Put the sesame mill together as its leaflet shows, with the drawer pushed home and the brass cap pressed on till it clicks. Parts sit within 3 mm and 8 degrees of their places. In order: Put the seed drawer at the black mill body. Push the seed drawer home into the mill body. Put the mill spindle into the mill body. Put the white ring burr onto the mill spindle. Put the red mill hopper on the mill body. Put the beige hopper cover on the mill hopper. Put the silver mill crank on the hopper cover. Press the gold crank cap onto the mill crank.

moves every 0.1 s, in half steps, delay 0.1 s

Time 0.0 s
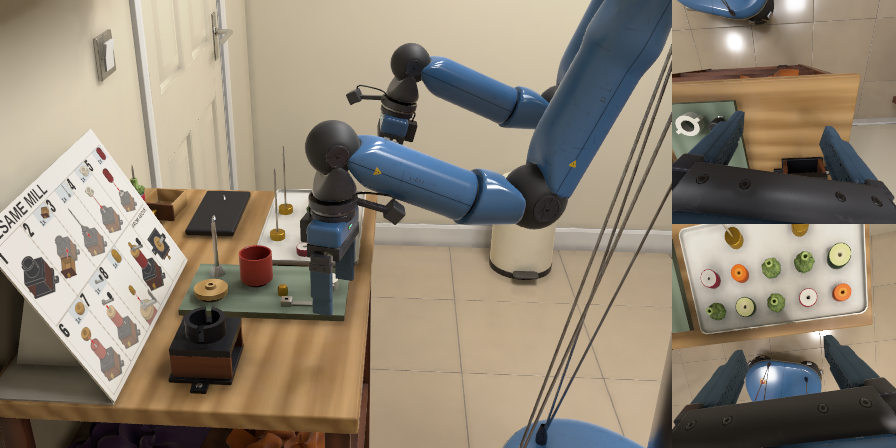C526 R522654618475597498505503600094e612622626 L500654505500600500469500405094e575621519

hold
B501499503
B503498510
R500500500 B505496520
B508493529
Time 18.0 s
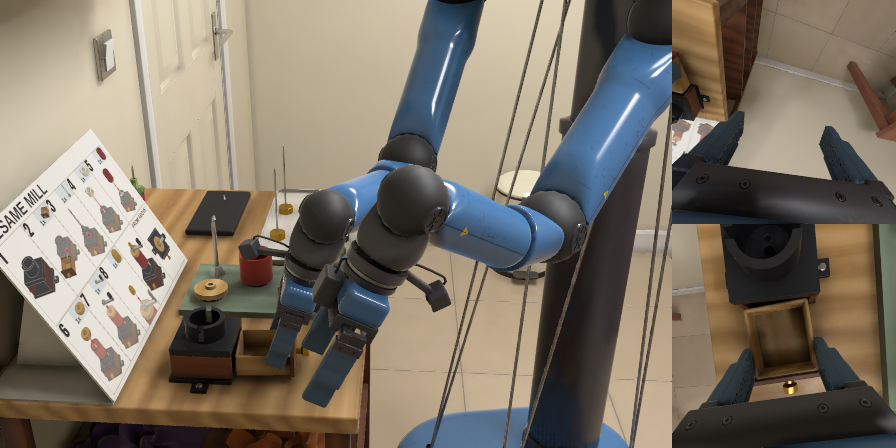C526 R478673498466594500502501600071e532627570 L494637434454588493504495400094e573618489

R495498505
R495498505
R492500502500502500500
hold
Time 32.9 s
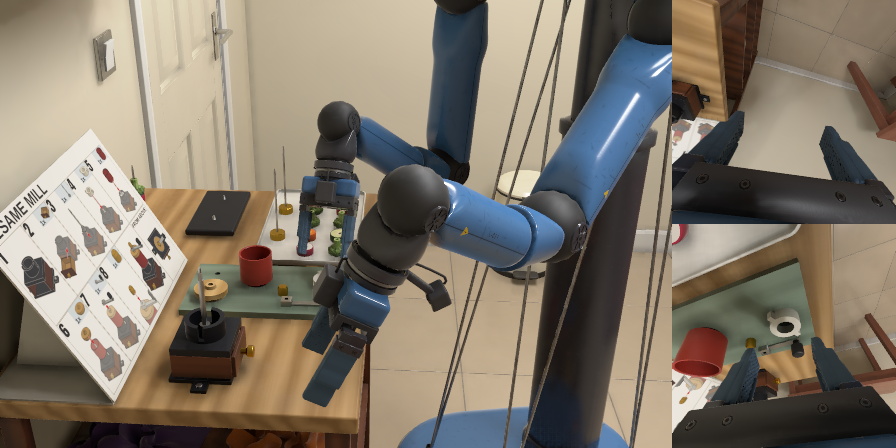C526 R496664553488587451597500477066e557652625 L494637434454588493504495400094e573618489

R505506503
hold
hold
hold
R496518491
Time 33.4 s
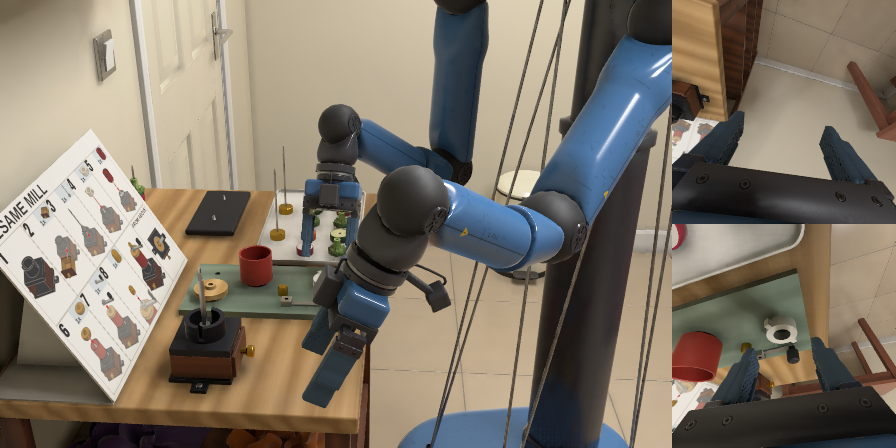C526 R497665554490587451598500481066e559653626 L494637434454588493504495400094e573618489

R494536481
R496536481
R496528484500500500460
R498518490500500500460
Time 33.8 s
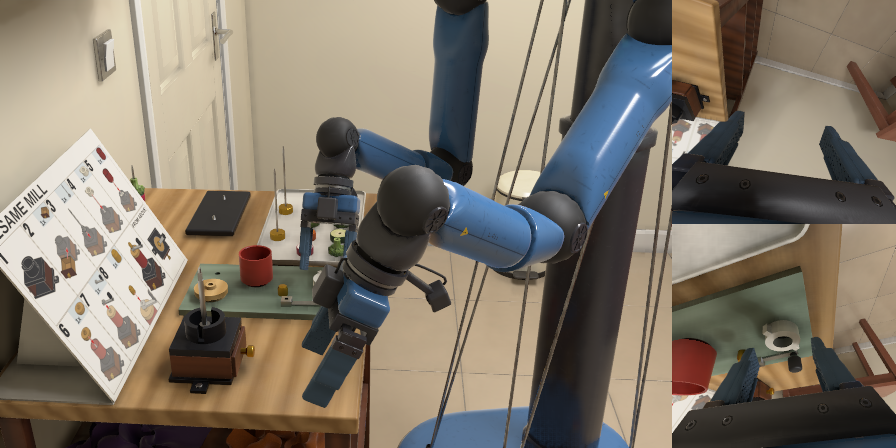C526 R496671551490587451598500481066e559653626 L494637434454588493504495400094e573618489

R499506496500500500460
hold
R500500502500500500460
R500500502500500500460
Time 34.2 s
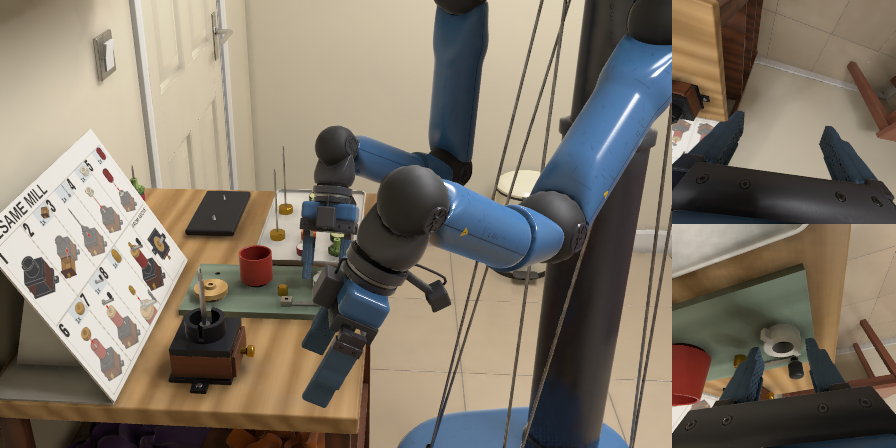C526 R496674549490587451598500481046e558653626 L494637434454588493504495400094e573618489

R500500500500500500490
R500500500500500500490
R500500500500500500490
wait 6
R497478497500502500500
R492454492500506500500
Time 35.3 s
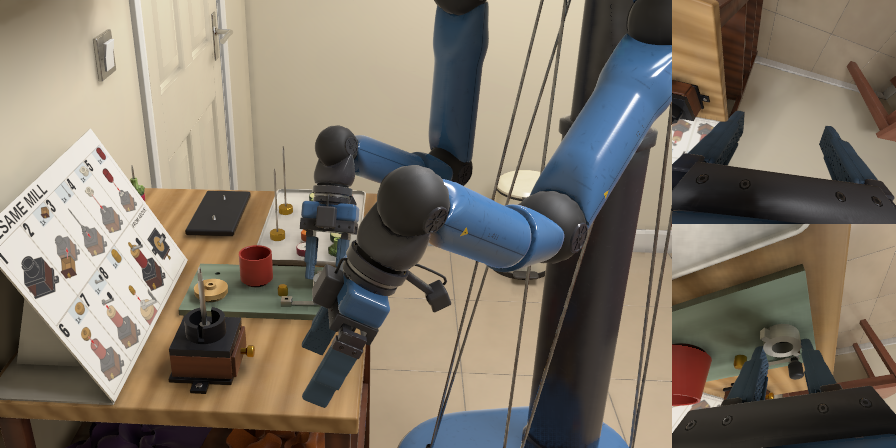C526 R496673549490587451598500480042e558653626 L494637434454588493504495400094e573618489

R481434480500512500500
R467424464500518500500
R456422451500520500500
R448426444498522500500
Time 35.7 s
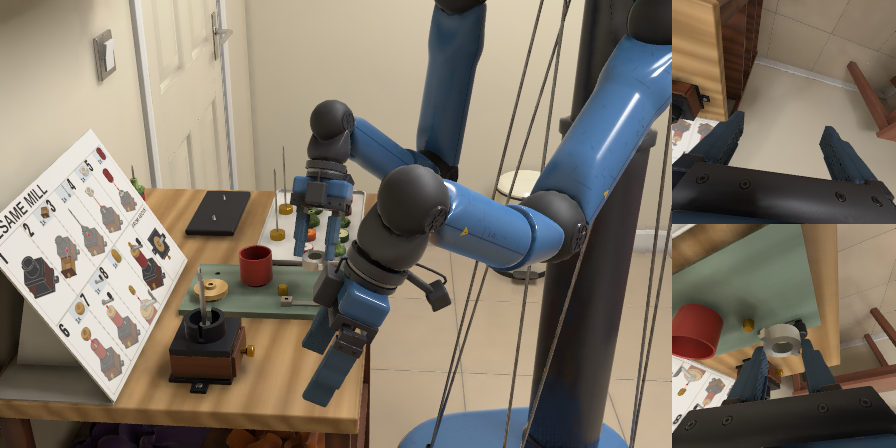C526 R489656542484587453595500468042e546651614 L494637434454588493504495400094e573618489

R443430439498522500500
R440436436500522500500
R439440432500520500500
R439444432498518500500
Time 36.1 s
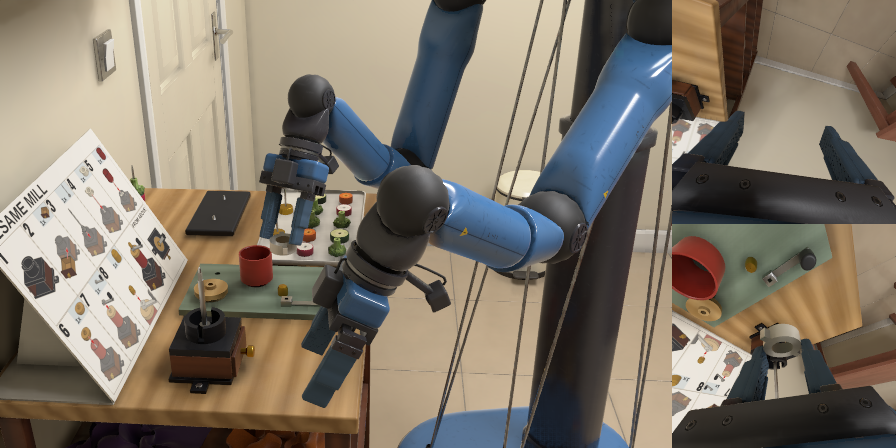C526 R477643529477587456589500454042e535645601 L494637434454588493504495400094e573618489

R437448430498516500500
R436452428500516500500
R436458424500514502500
R436468424500512502500
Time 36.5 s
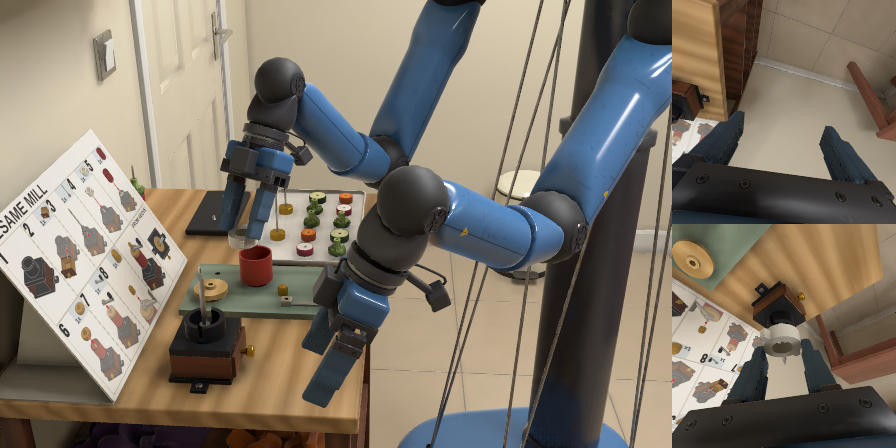C526 R463632513472587459582500443042e522633585 L494637434454588493504495400094e573618489

R441492429500512500500
R450518442498510500500
R472548467498506502500
R492568492
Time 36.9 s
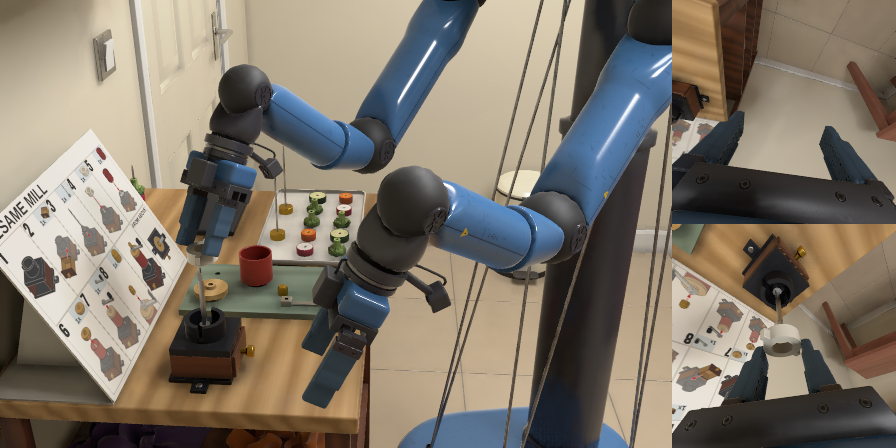C526 R451633498469587462577500437042e515621574 L494637434454588493504495400094e573618489

R500578500
R500578502
R502566502
R502550502
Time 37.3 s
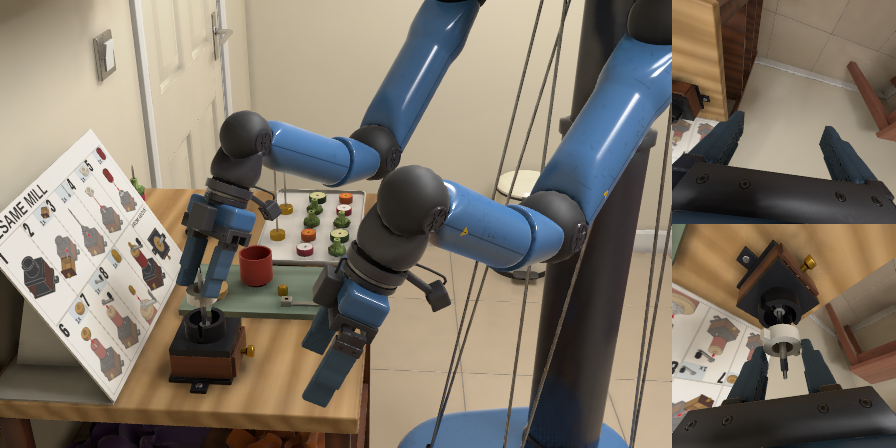C526 R451649498468587462577500436042e518625577 L494637434454588493504495400094e573618489

R502528502
R500508502
hold
hold
hold
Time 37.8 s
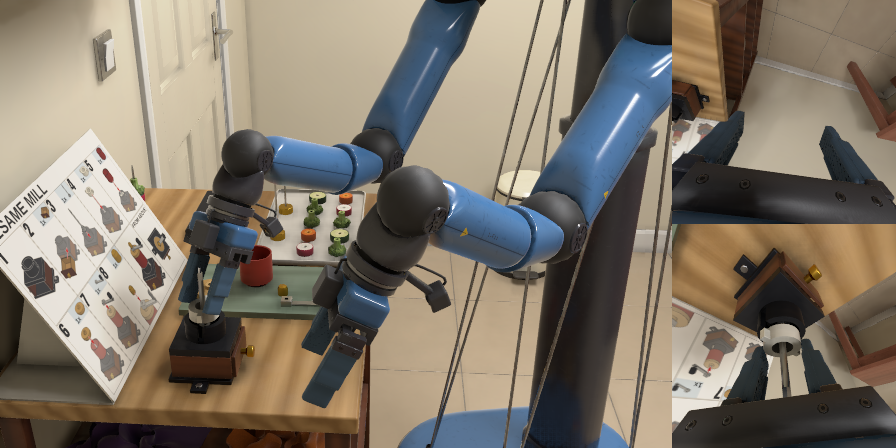C526 R451655498468587462577500436042e519627579 L494637434454588493504495400094e573618489

hold
R500500500
R502502500498502500500
R502504500
R500508500
R500508500
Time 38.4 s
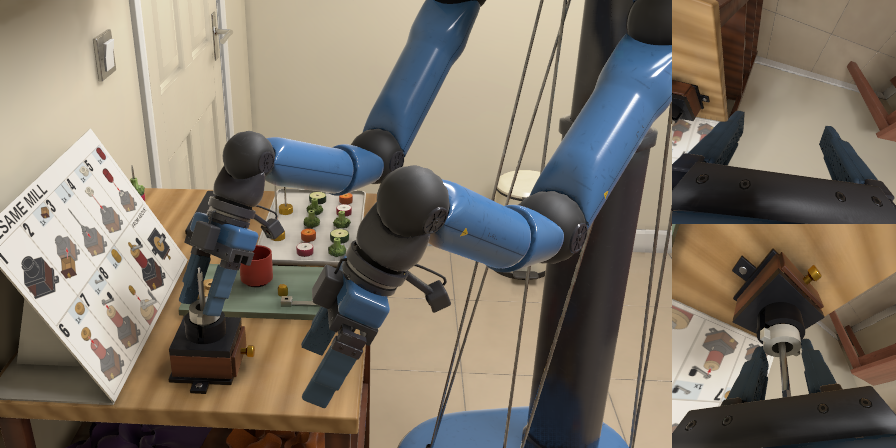C526 R451656498467586461577500436042e519628579 L494637434454588493504495400094e573618489

R500508500
R500506500
R502504502
R502502502
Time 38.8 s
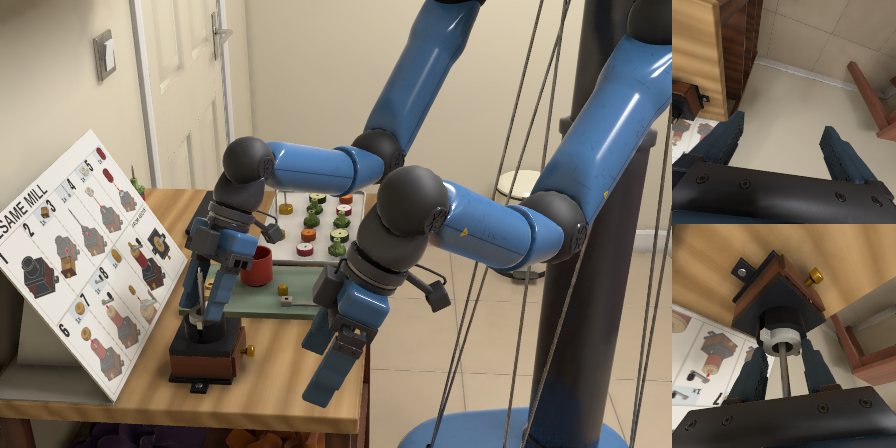C526 R451657498467586461577500436042e520628580 L494637434454588493504495400094e573618489

hold
hold
R500500500
R500504500500500500510
hold
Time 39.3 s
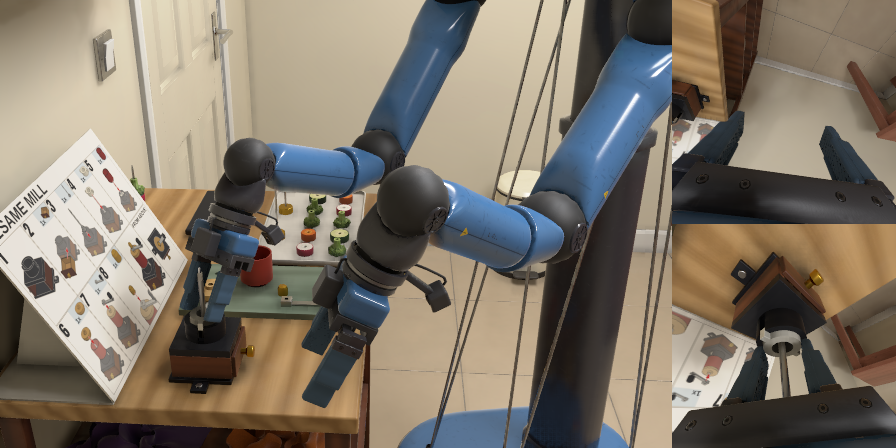C526 R451658498467586461577500436042e520628580 L494637434454588493504495400094e573618489

hold
hold
R502498502
R511486514
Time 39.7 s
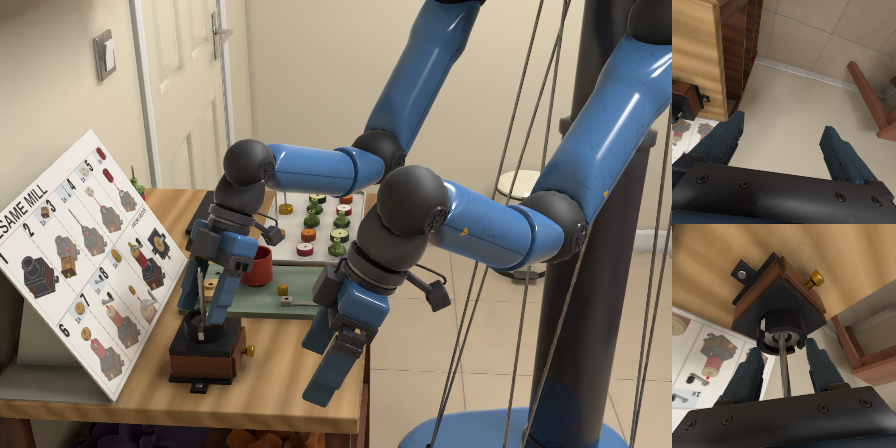C526 R451658498467586461577500436052e520628580 L494637434454588493504495400094e573618489

R524474532500500500528
R536480559
R543490580
R544498595500502500500
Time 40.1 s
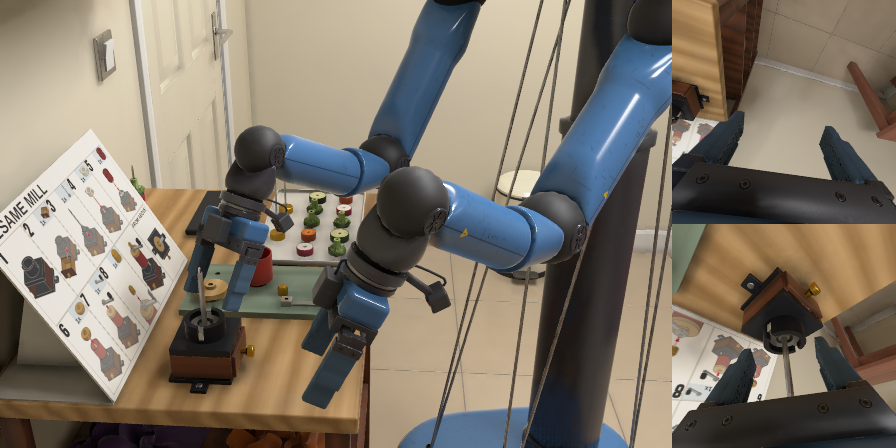C526 R456654505467586461577500436080e523633585 L494637433454588493504495400094e573618489

R541504599
R537506600502502500500
R531506602502504500500
R526506605
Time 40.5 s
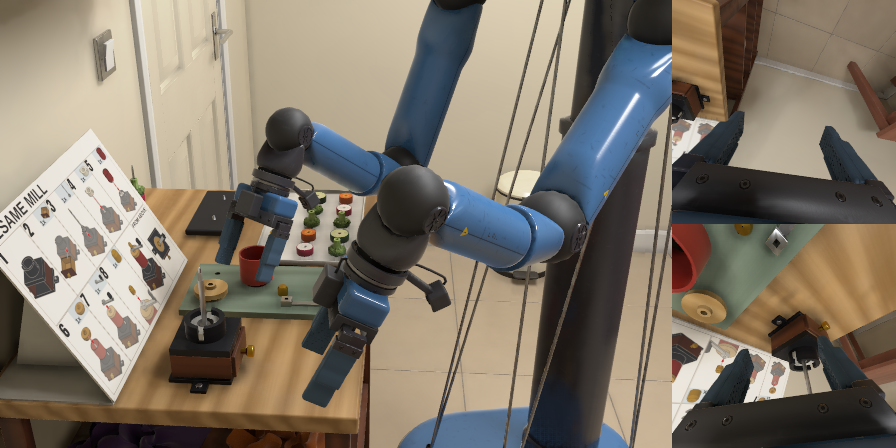C526 R465655527467586461576500435080e533644599 L494637434454588493504495400094e573618489

R522506606500504498500
R515508603502506498500
R509510594502506500500
R502512571502506500500
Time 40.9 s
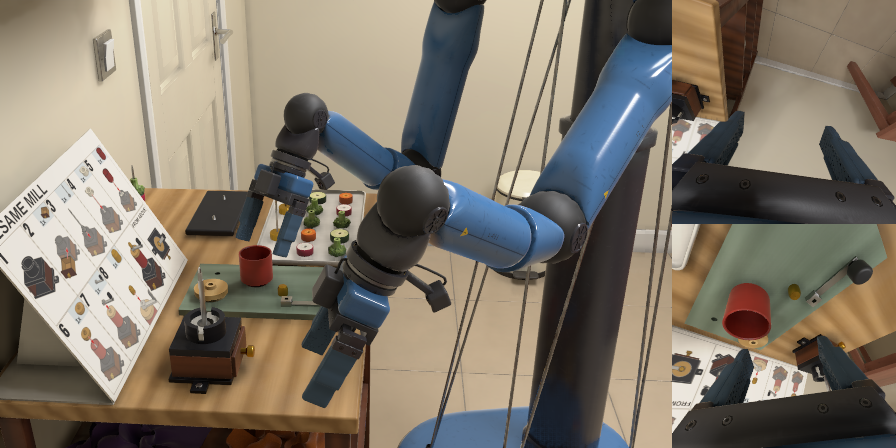C526 R470656552466586463573500432080e544650615 L494637434454588493504495400094e573618489

R496514546502506500500
R495510524
hold
hold
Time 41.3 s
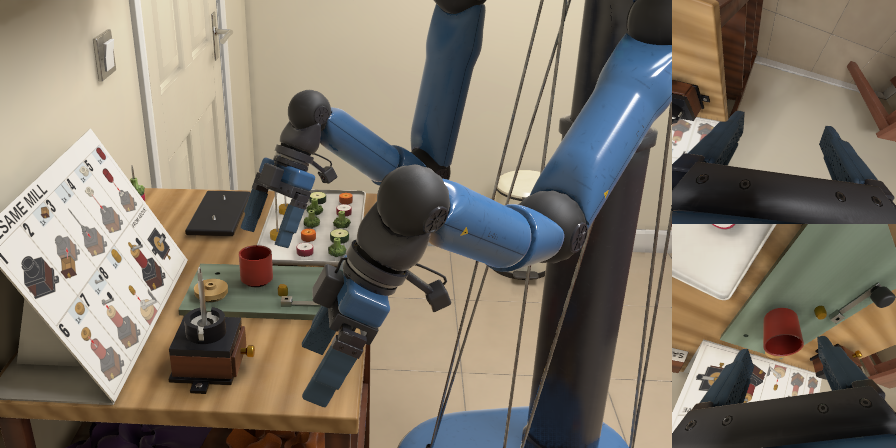C526 R469658561465586464571500430080e546651618 L494637434454588493504495400094e573618489

hold
R492516494
R487534487
R484540485
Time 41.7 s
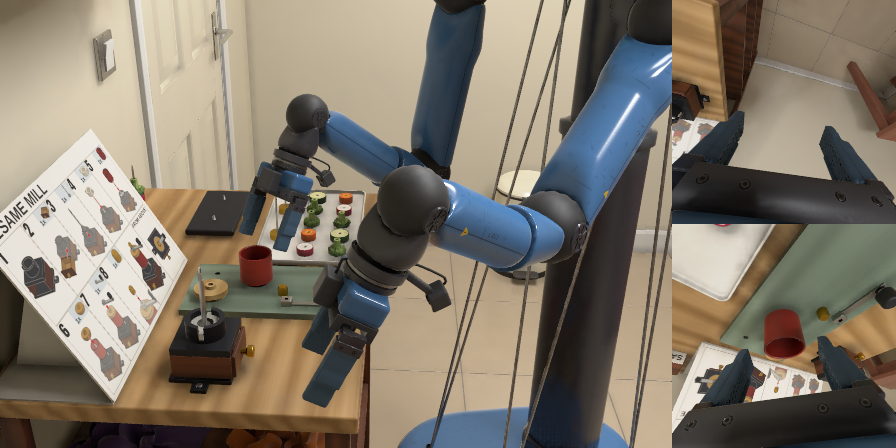C526 R468661560465587465571500430080e546651618 L494637434454588493504495400094e573618489

R484538485
R487530487
R491522490500500500460
R494514493500500500460
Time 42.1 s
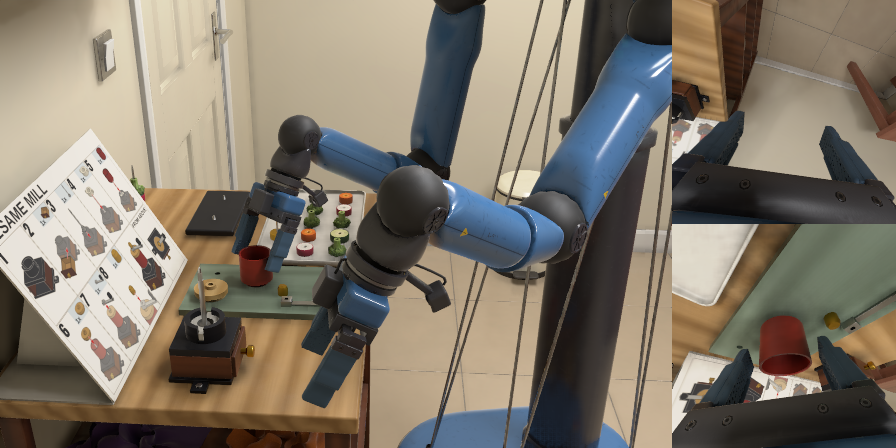C526 R465670556465587465571500430080e546651618 L494637434454588493504495400094e573618489

R498506498500500500460
R500500500498500500460
R500500500498500500460
R500500500500500500490
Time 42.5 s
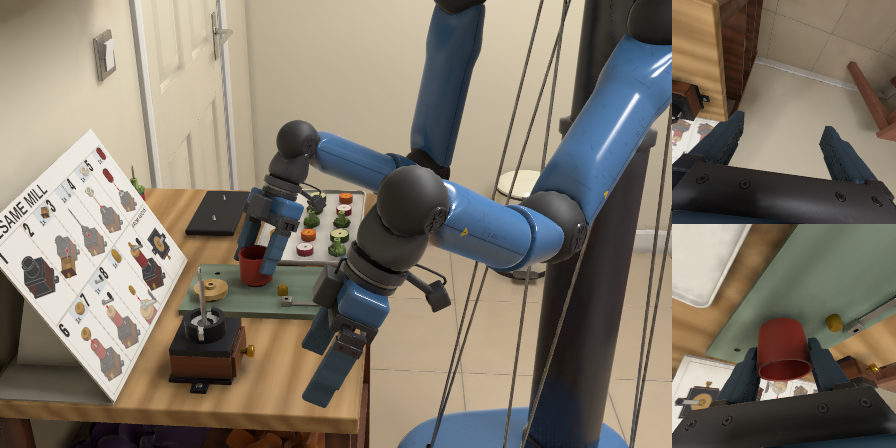C526 R464670556465587464571500430058e546651618 L494637434454588493504495400094e573618489

R500500500500500500490
R500500500500500500490
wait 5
R500478498
R500456492
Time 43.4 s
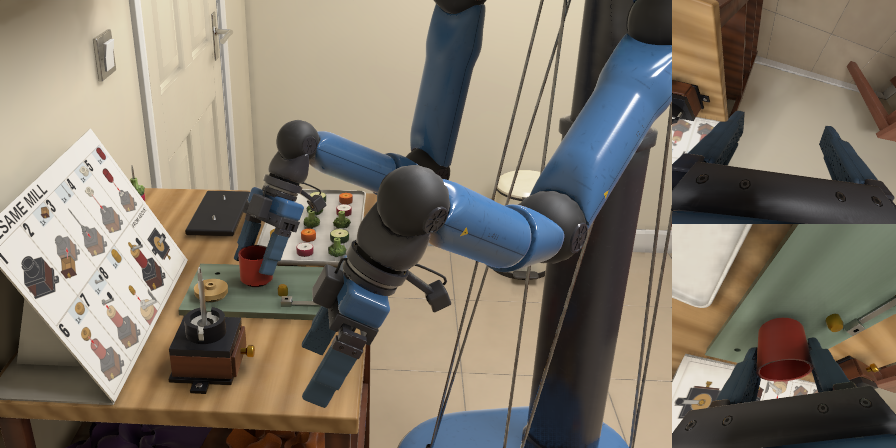C526 R464669556465587464571500430058e545651617 L494637434454588493504495400094e573618489

R497438476
R495426460
R492422446
R490426437
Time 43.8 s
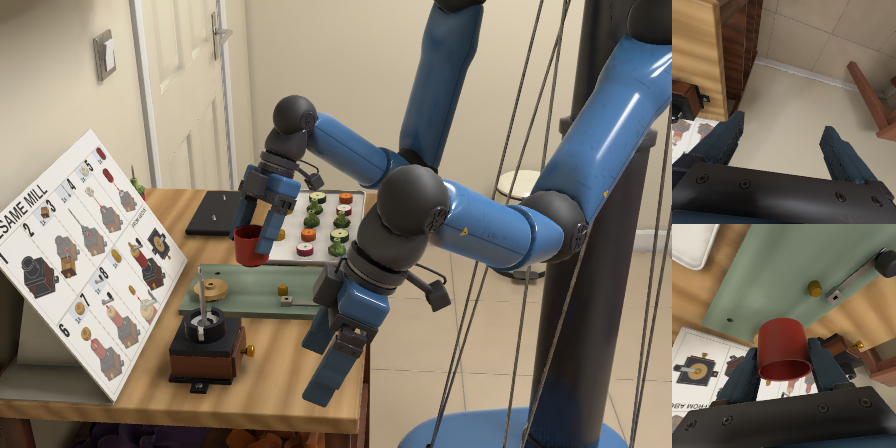C526 R463653548465587464571500429058e536648609 L494637434454588493504495400094e573618489

R488430429
R487432425
R484436422
R484442420
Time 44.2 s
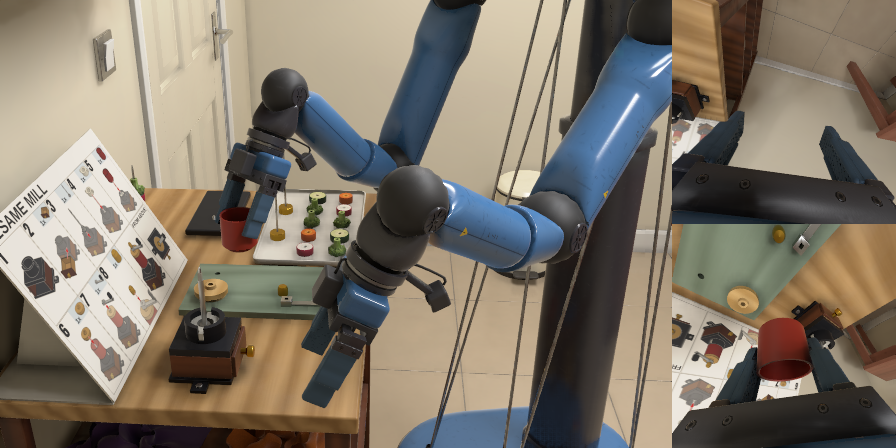C526 R460639531465587465571500429058e525639594 L494637434454588493504495400094e573618489

R481446418
R480450414
R476456413
R474468414
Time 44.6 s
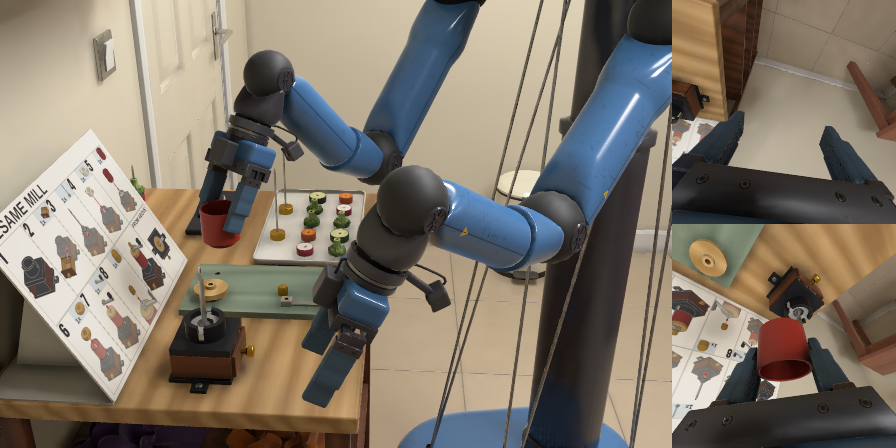C526 R455628512465587465571500429058e517626579 L494637434454588493504495400094e573618489

R476496423
R479524443
R489550470
R496566493
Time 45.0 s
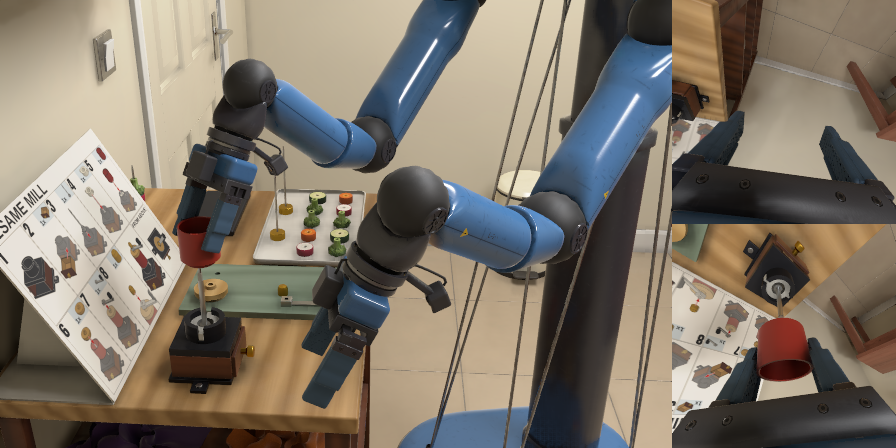C526 R451630499465587465571500429058e515620573 L494637434454588493504495400094e573618489

R498574502
R501572504
R500560502
R500546502
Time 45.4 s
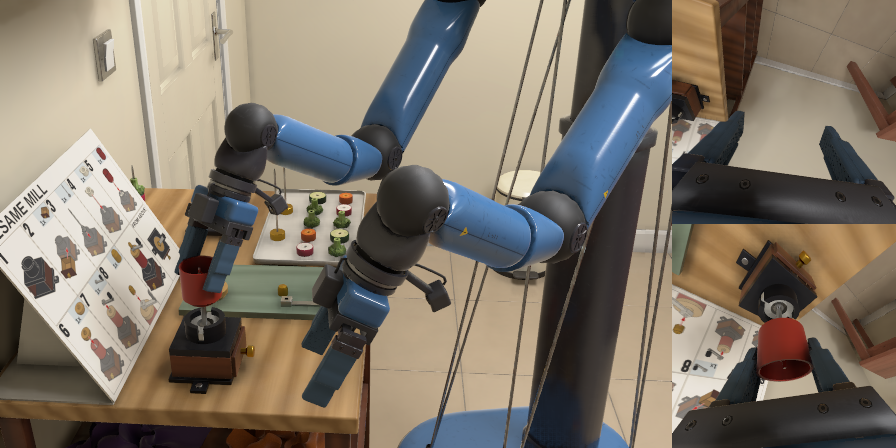C526 R451647498465587464571500430058e519626577 L494637434454588493504495400094e573618489

R500524502
hold
hold
hold
hold
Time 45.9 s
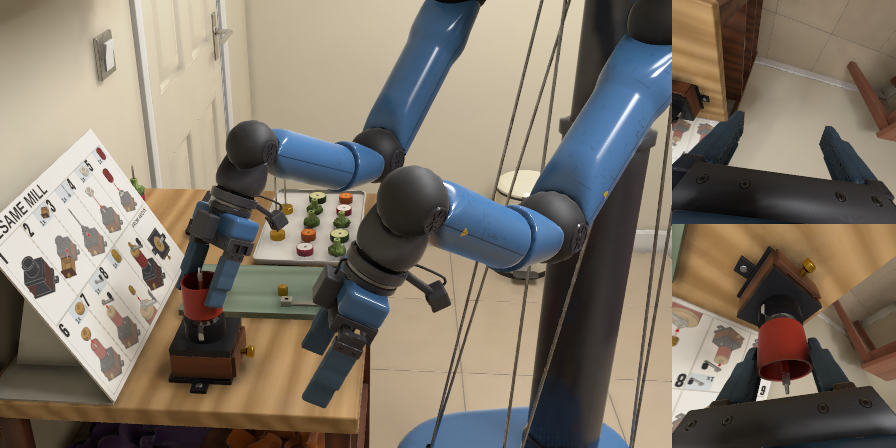C526 R451651499465587464571500430058e519627578 L494637434454588493504495400094e573618489

hold
R502498500
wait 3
R500500502
R500504502
R500508502
R500510502
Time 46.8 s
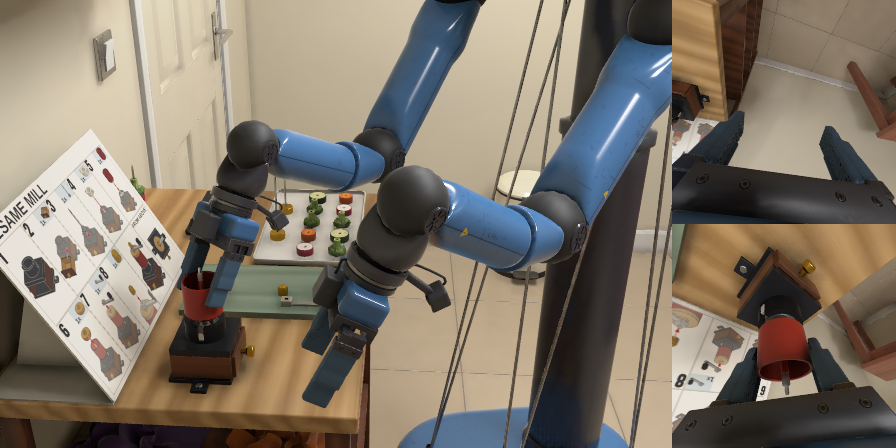C526 R451651499465587464571500430058e519627578 L494637434454588493504495400094e573618489

R500510500
R500508500
R502506500
R502506502
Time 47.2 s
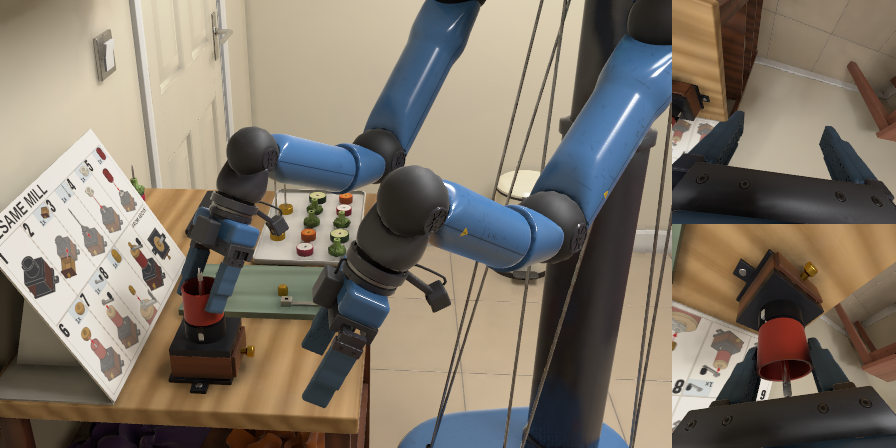C526 R451653499465587464571500430058e520627578 L494637434454588493504495400094e573618489

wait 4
R500500500500500500516
hold
hold
hold
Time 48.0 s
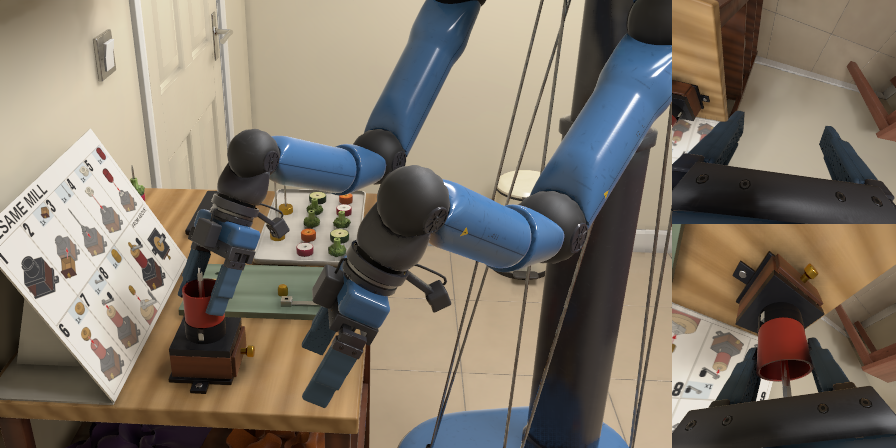C526 R451654499465587464571500430058e520628579 L494637434454588493504495400094e573618489

hold
hold
R502496502
R509480510
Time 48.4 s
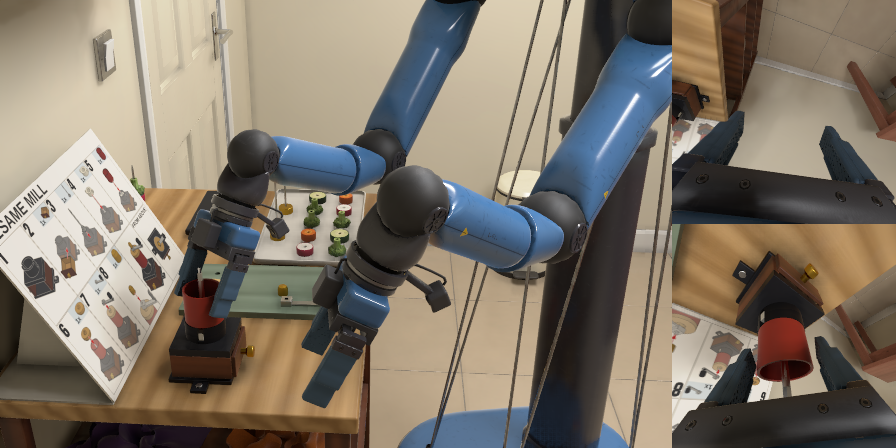C526 R451654499465587464571500430074e520628579 L494637434454588493504495400094e573618489

R517464521500500500506
R529458538
R536464559
R526490578
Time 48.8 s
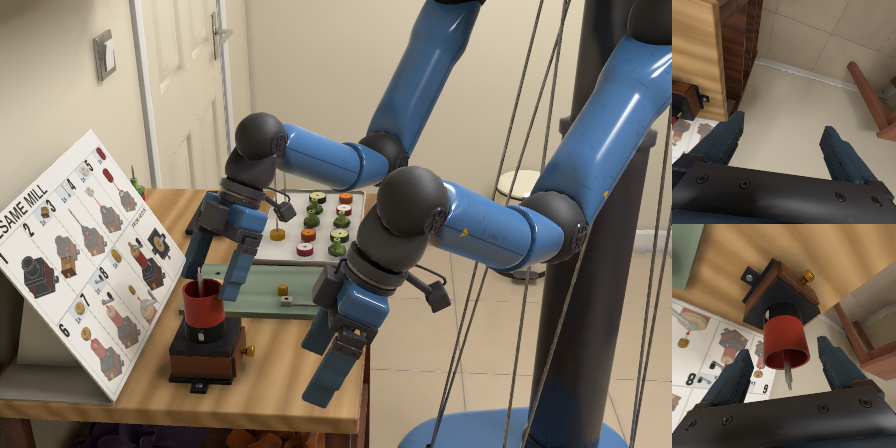C526 R456647505465586464571500430080e523632583 L494637434454588493504495400094e573618489

R512516590
R499532593
R488540591
R481544586
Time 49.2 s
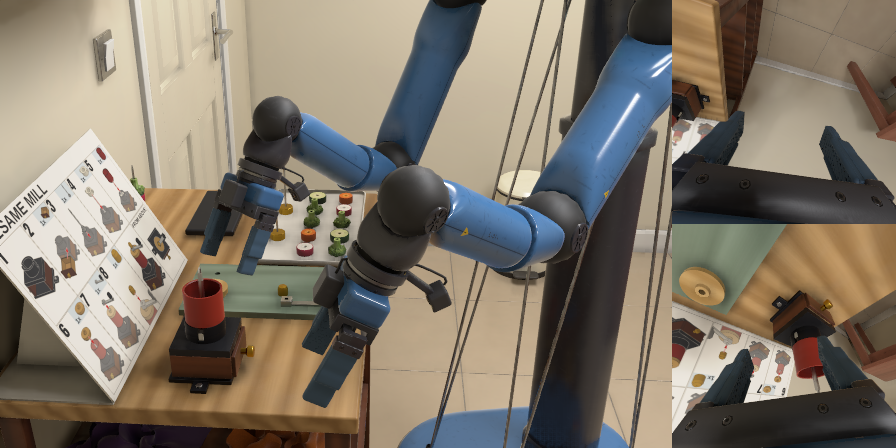C526 R458649522465586464571500430080e527639593 L494637434454588493504495400094e573618489

R478546583
R474546576
R472544566
R476538547
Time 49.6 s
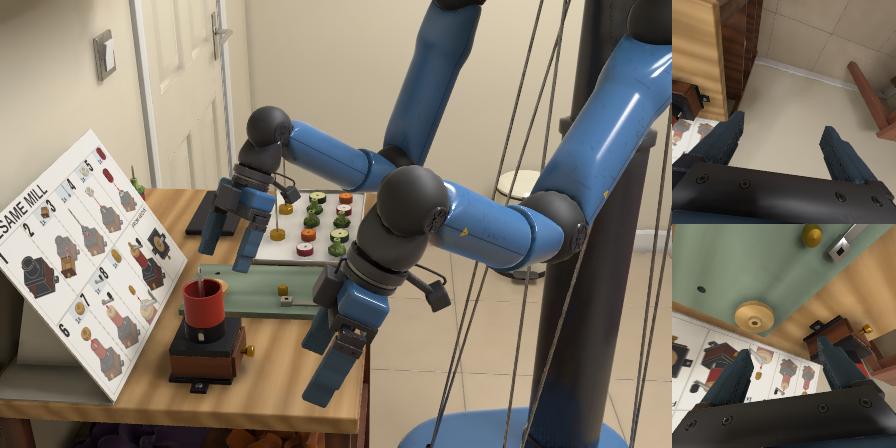C526 R453660541465587464571500430080e530645605 L494637434454588493504495400094e573618489

R483528526
R491516512
hold
hold
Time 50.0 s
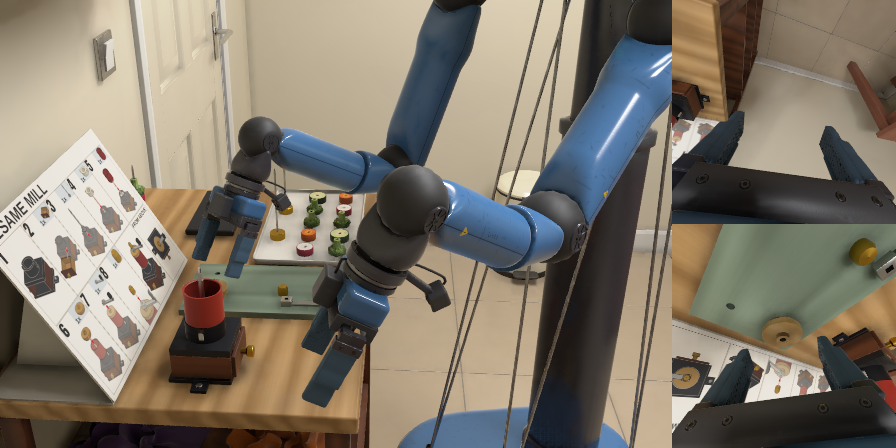C526 R449666548465587464571500430080e531646609 L494637434454588493504495400094e573618489

hold
R494516491
R486534485
R484536485
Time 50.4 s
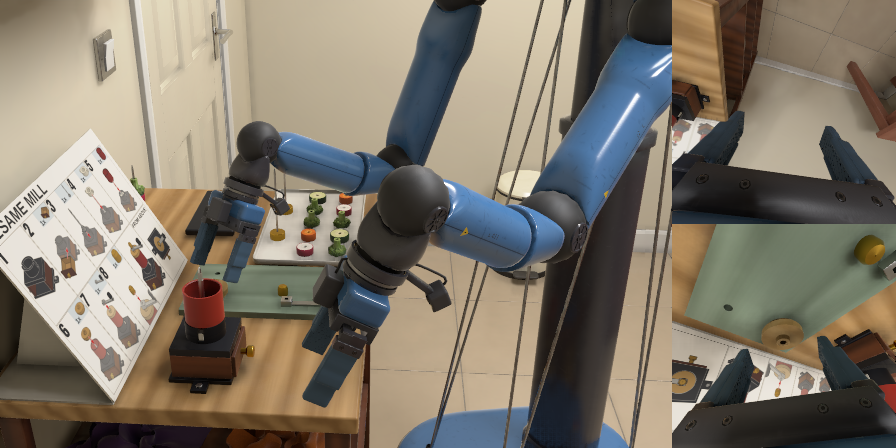C526 R447670546465587464571500430080e531646608 L494637434454588493504495400094e573618489

R487528489500500500460
R494516493500500500460
R499504496500500500460
hold
